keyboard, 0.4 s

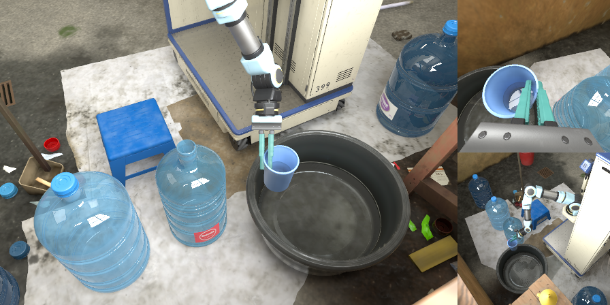R 98 817 583, -1 66 -75, -99 8 9, 10. Camera 1241, -1 79 61, 100 1 0

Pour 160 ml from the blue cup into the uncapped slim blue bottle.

> a65 r56 w46 e5 j1 x3
